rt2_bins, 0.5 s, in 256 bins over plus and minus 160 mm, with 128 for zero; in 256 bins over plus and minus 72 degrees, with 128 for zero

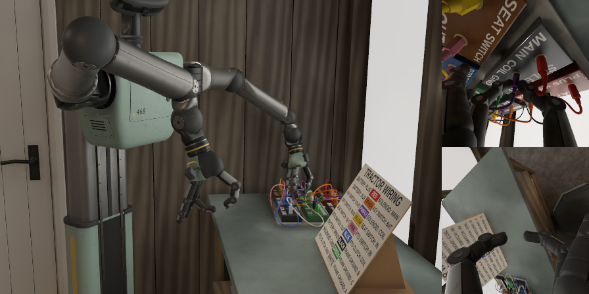R 455 -130 235, 36 10 -93, -88 -28 -38, 23, tips 0 -21 129, 23 102 130, 0 19 131, -23 103 129. L 304 729 68, 37 -19 -91, 35 94 -6, 4, tips 0 12 144, 23 -78 145, 0 -10 146, -23 -78 145. Base. Camera 1073 -1072 606, -54 82 -19, 84 55 1

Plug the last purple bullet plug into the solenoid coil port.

0 129 129 128 128 128 128 209 128 128 128 128 128 128 128 128 128 128 128 128 128 129 132 128 128 128 255 128 128 128 128 128 128 128 128 128 128 128 128 128 128 128
